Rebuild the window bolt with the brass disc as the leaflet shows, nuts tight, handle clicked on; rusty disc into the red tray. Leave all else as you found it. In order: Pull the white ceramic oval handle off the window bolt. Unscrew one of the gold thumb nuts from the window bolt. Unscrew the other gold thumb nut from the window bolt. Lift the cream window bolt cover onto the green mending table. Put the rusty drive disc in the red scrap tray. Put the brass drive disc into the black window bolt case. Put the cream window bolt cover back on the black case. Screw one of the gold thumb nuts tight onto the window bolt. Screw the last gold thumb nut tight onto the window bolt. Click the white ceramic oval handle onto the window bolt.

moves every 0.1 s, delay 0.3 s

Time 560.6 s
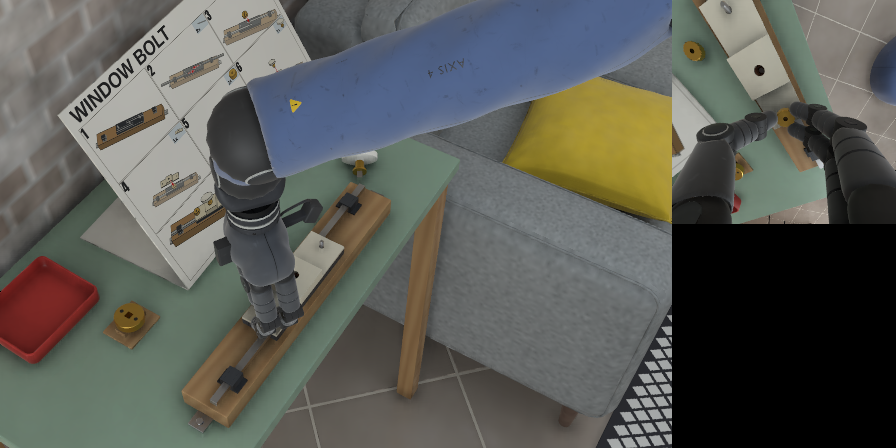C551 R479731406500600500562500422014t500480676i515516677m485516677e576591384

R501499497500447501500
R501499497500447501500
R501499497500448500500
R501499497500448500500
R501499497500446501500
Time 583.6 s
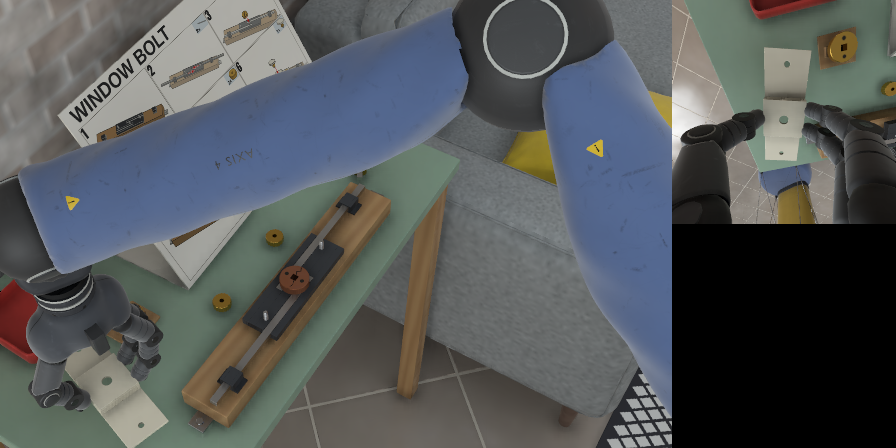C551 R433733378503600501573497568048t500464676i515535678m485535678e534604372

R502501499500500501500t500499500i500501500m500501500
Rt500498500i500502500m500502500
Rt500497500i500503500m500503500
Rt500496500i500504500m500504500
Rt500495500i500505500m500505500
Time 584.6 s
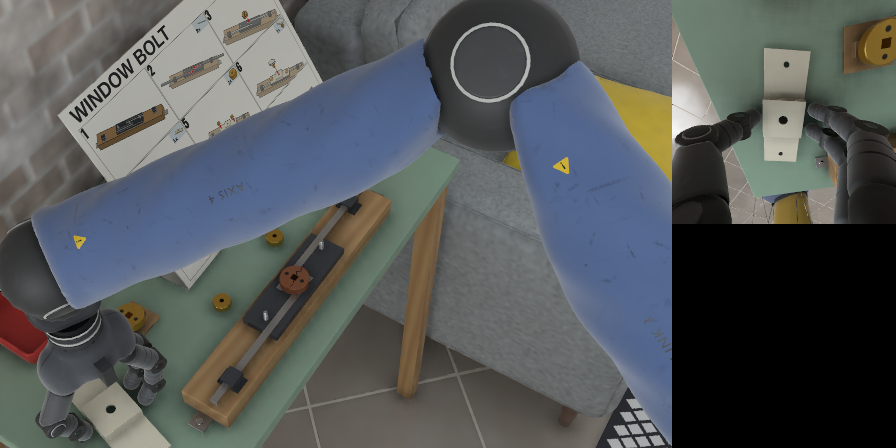C551 R433743377501600501573498569062t500457677i515542678m485542678e533608374

R500481499
R503463501500502500500t500504500i500496500m500496500e507487497
R514454509500509500500t500505500i500495500m500495500e519486504
R528460519500518499500t500505500i500495500m500495500e528491512
R540476530500526499500t500501500i500499500m500499500e535500521
R548492536500532499500t500505499i500496499m500496499e539509527
R551501539500534498500t500503500i500497500m500497500e541515529
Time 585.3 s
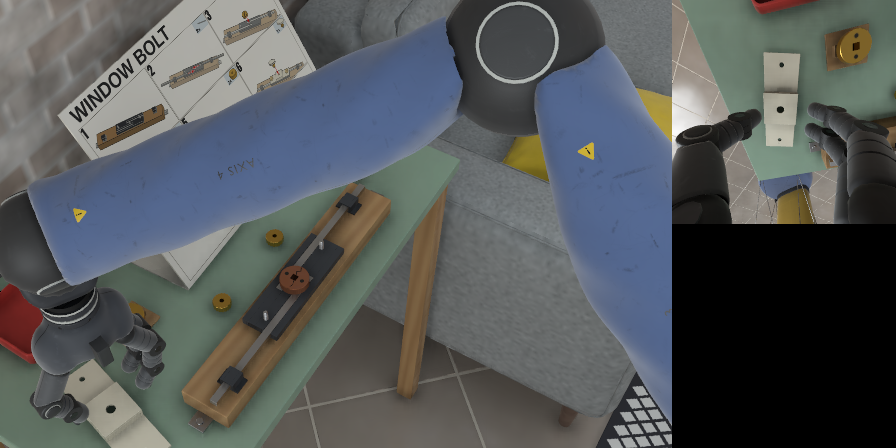C551 R437729380501600501579499562055t500460677i515538678m485538678e543601376

R551500538500535498500t500506499i500495499m500495499e541517528
R552499538500535498500t500500501i500500501m500500501
R552500538500535498500t500499500e539508517
R551501538500534497500i500501500m500501500e535501510
R548499536500532498500t500499500e532499507
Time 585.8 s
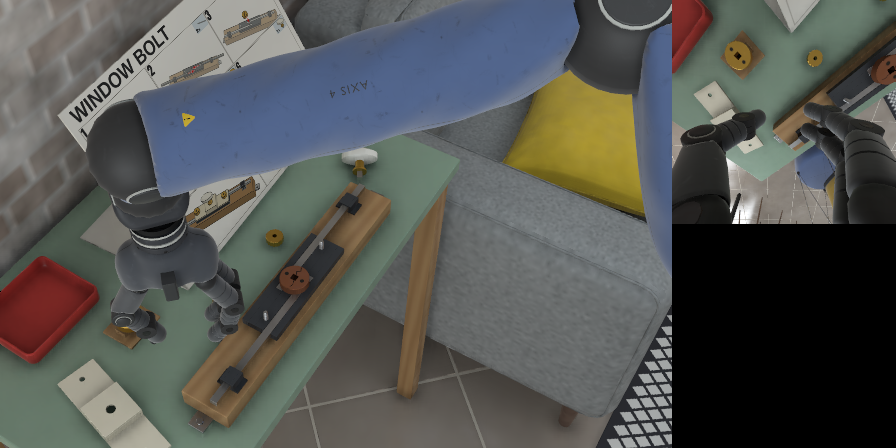C551 R461726399502600500600498507045t500466676i515534678m485534678e568607391

R541499530501527498500e526500505
R532499523501521498500e516496501
R518499512500512498500e505495498
R506498504500504499500e497497498
R501499499
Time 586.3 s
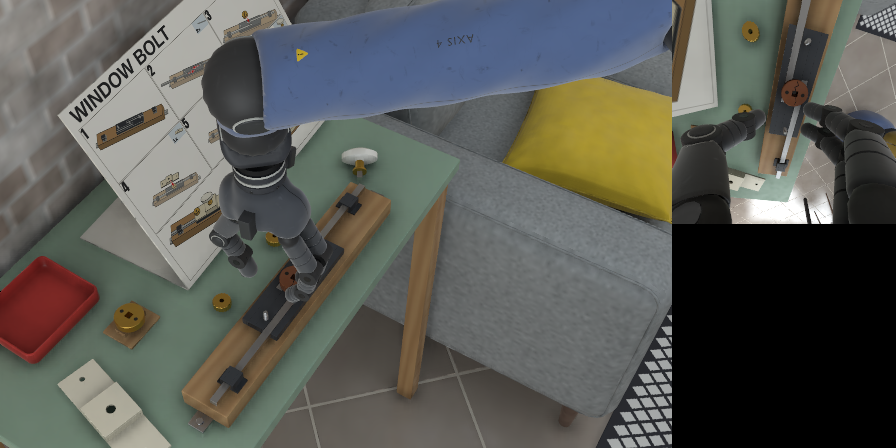C551 R486727418503600497588496453048t500464676i515535678m485535678e586607395

hold
R501500499
R500506500
R500513500
R500515500
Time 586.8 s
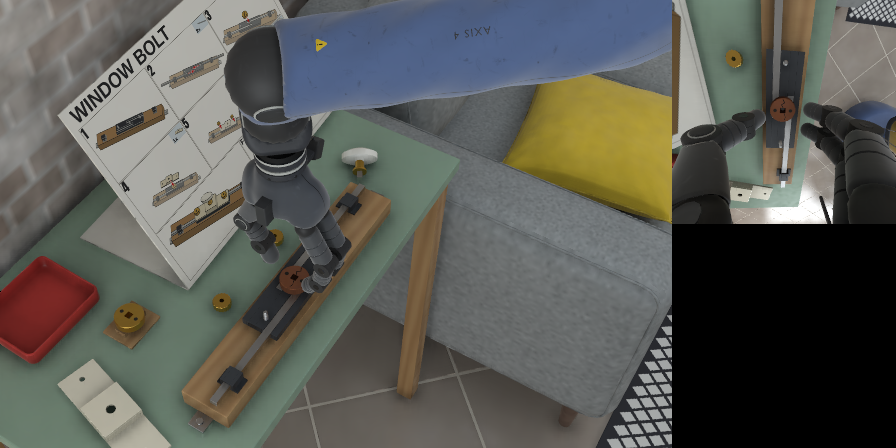C551 R489727420504600497585495447048t500464676i515535678m485535678e587605394

R500512500
R501506499
hold
hold
Rt500504500i500496500m500496500
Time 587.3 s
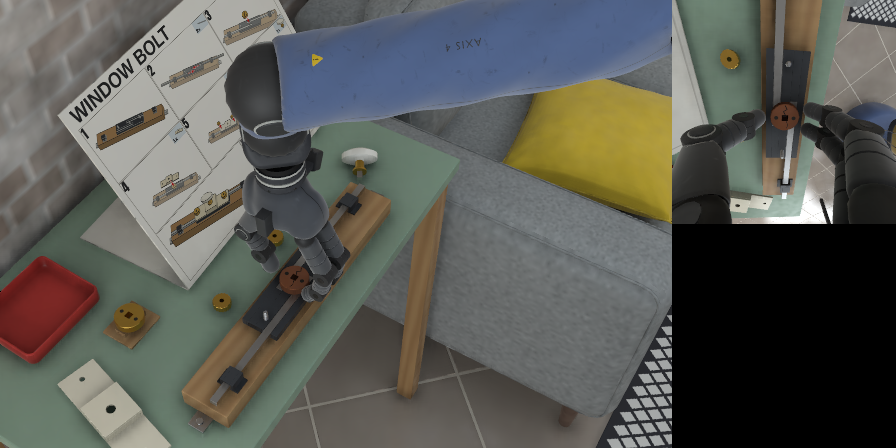C551 R488734421505600497585494447048t500464676i515535678m485535678e585608396

Rt500505500
Rt500505500i500496500m500496500
Rt500505500i500496500m500496500
Rt500505500i500496500m500496500
Rt500505500i500496500m500496500
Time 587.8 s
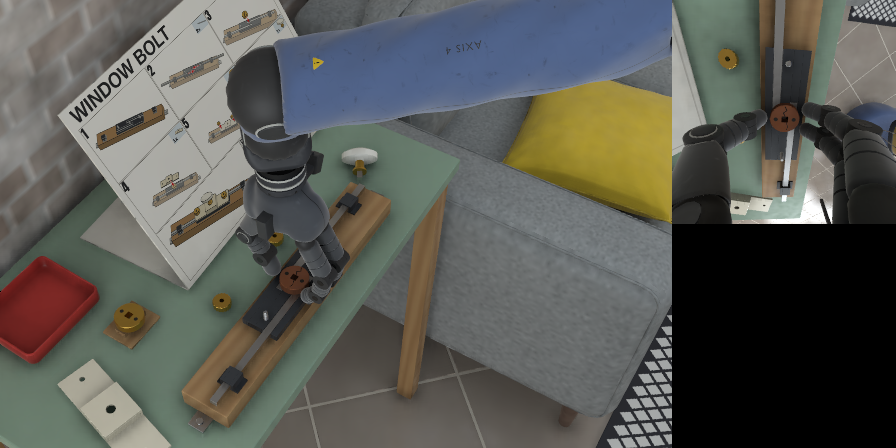C551 R488734420505600497585495447041t500468676i515531678m485531678e585608396

Rt500502500i500501500m500501500
Rt500505498i500497499m500497499
Rt500510497i500493498m500493498
Rt500514495i500489497m500489497
hold
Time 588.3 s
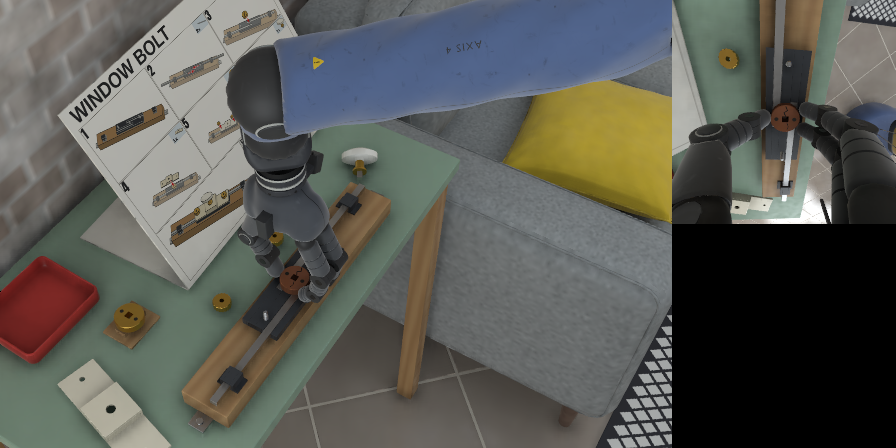C551 R488734420504600497585495447035t500471677i515529678m485529678e585608396

Ri500489497m500489497
hold
hold
R501497499
R501495499
R501493499
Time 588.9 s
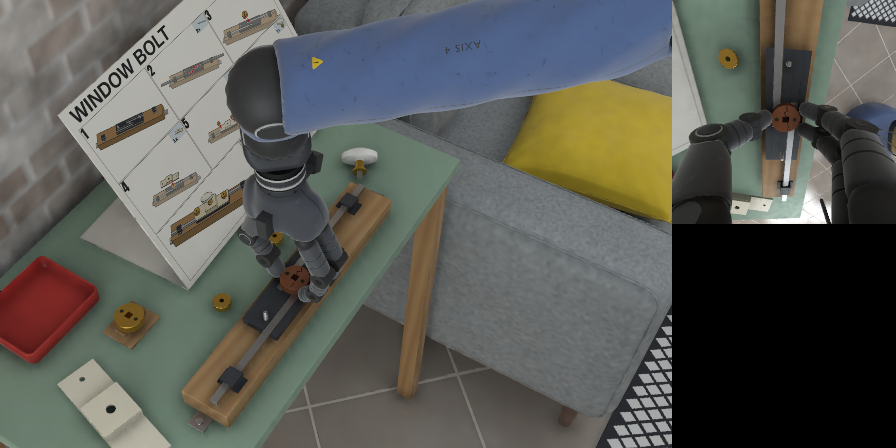C551 R488734420505600497585495447033t500473676i515529678m485529678e585608396

R501491498
R501484498
R497478498501498500500
R481478494504490498500
R463483488507481496500
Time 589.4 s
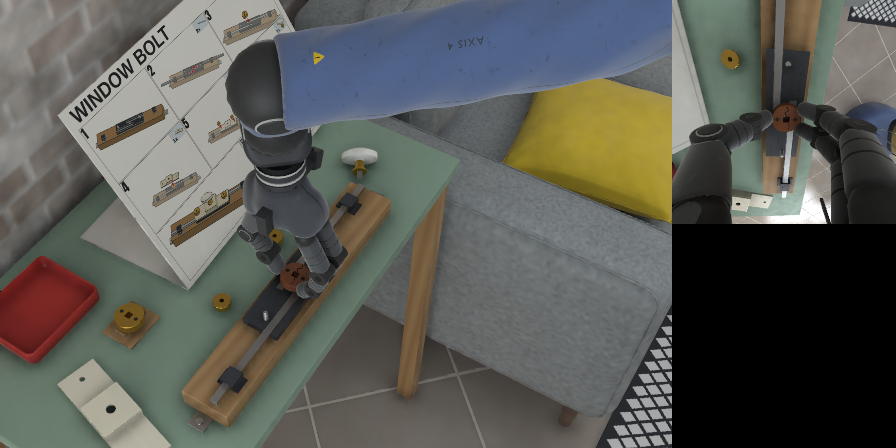C551 R488730420504600497585495447030t500474676i515526677m485527677e586607395

R449490482510474496500
R444496482512471497500
R443498483513469499500e445494474
R442498485512468500500e459513490
R443498488512469502500e469518497
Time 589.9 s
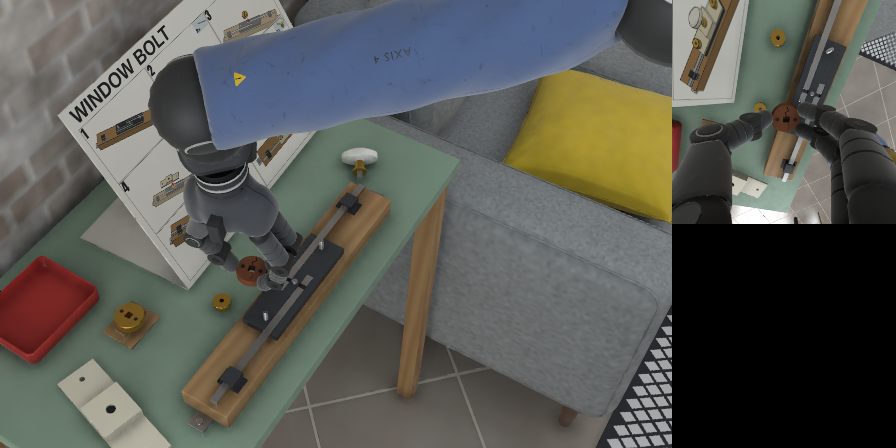C551 R468724415508599513598494479030t500474676i515526677m485527677e562594381

R443499492513469504500e476519500
R442498494513468505500e480515498
R443497498512468506500e483510496
R442497501511469508500e488507498
R443498503510469510500e493510503
